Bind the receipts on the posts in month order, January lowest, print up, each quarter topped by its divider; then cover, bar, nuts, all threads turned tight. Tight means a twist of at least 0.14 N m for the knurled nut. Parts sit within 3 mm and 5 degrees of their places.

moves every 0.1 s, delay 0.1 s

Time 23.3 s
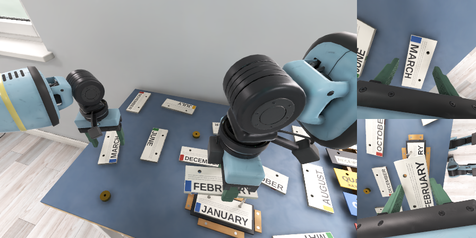C544 R527586291502600500484501401056e603531287 L445614339500600500400500491075e392547284 E500544

R507506498499506500500
R502502500
hold
hold
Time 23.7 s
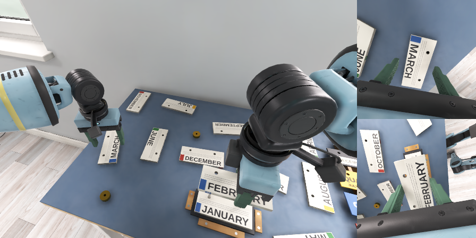C544 R532587289502600499471500404056e609532284 L445614339500600500400500491075e392547284 E500544

R500501500
R500502500
R500503500501500499500
R501503500
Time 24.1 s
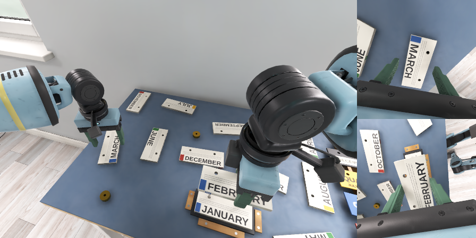C544 R533588290502600500471500404056e609532284 L445614339500600500400500491075e392547284 E500544

R500504500
R500505500
R500504500
hold
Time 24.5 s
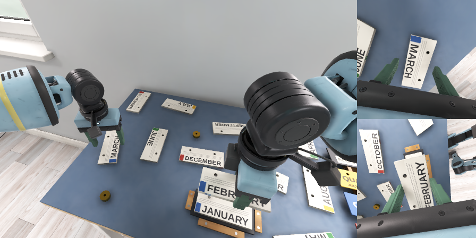C544 R533590290503600500471501404056e608533285 L445614339500600500400500491075e392547284 E500544

hold
hold
R500508500 L498506500
R501517500 L497511500501500500500
R501529500 L497514500
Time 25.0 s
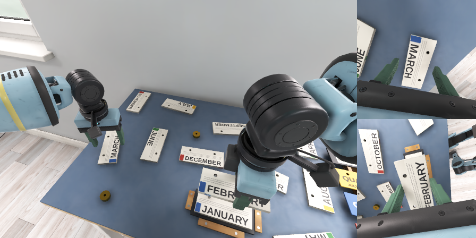C544 R533592290503600500471501404056e608534285 L445614339500600500400500491075e392547284 E500544

R501538500 L499512500
R501543500e498521502 L500509501
R500541501500501500500e496519502 L500505501500500500475
R500532500
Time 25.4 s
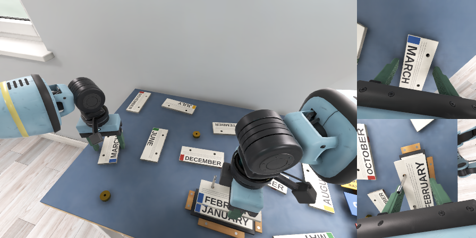C544 R533607290503600500471501404056e608543285 L444620339500600501400500491075e391550284 E500544

R500521500 L500501499
R500511500
R500505501500500500514
hold
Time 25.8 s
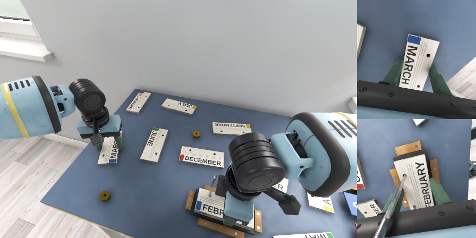C544 R533618290503600500471501404056e607548286 L444620339500600501400500491056e391550284 E500544

L500500500500500500493
hold
hold
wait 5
R500490499 L504489498500503500500
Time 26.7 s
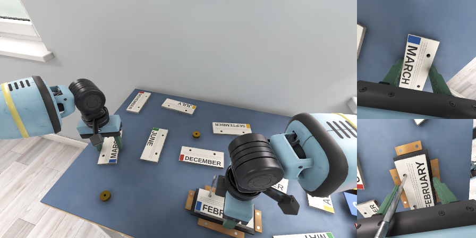C544 R533618290503600500471501404070e607549286 L444620339500600501400500491056e391550284 E500544

R501479499 L510477494500507500500
R504474500 L524470486500516500500e506483505
R510474502 L539468478500525500500
R525477503 L549469473500531500500
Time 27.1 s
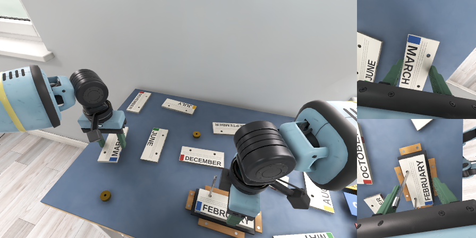C544 R534609290503600500471501404070e609545285 L452610335500600501400500510056e392546285 E500544

R540481504500500501496 L552473471499535500500
R553484504e547491458 L555473469499537500500e528486514
R560487504500500501500e548493449 L555473469500536500500e531485514
R563492504501500501500e544499443 L555473469500536500500e536485514
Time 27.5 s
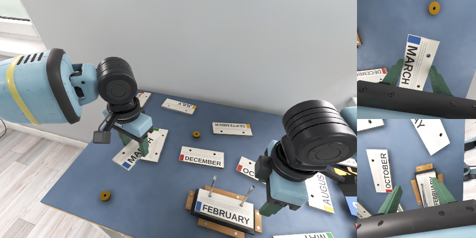C544 R553601291501600500471501404066e624540273 L475598322500600501419500559056e402540290 E500544

R564498502501500501500e538504440 L555474469499536499500e541486513
R564501500 L554475469499536499500e544487511
R564503499500500501500 L554478469500536499500e547490509
R564505498 L554484469500536499500e549492507
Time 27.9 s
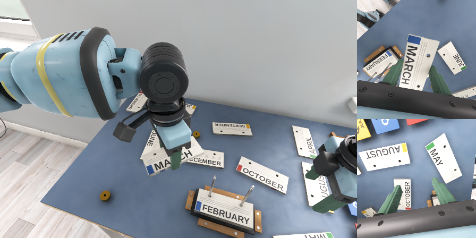C544 R581600292499600501471500404066e641541246 L499587308501600500463500593056e419533296 E500544

R564506496501501500500 L555491469500536499500
R563510495501501501500 L550500472500533500500
R563515494 L543506475500529500500
R558520493 L529507483500519499500
